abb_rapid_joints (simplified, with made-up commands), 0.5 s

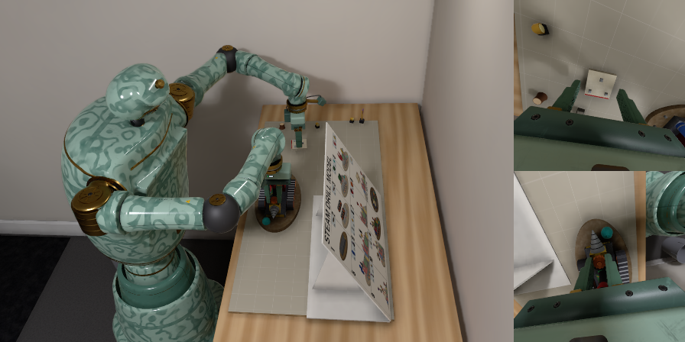R joints 104 -3 -91 86 -123 109 -46, 440 91 87, 0 -1 -100, -98 -18 0, 21. L joints 87 85 -80 111 119 -103 -106, 425 448 46, 0 0 -100, 27 -96 0, 67. Torso joints 232. Base. Camera 835 -980 1152, -29 71 -64, 95 30 -10
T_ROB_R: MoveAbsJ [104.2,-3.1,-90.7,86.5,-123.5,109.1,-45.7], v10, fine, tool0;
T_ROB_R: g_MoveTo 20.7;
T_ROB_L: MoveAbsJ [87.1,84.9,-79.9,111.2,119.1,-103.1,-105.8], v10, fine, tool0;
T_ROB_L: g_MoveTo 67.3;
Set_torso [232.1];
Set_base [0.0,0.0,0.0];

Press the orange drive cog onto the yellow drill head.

T_ROB_R: MoveAbsJ [102.1,-3.3,-91.4,86.1,-125.0,108.2,-45.4], v20, fine, tool0;
T_ROB_R: g_MoveTo 0.4;
T_ROB_L: MoveAbsJ [86.9,84.6,-80.0,110.8,119.0,-102.9,-106.1], v10, fine, tool0;
Set_torso [233.1];
Set_base [-0.1,0.0,0.0];
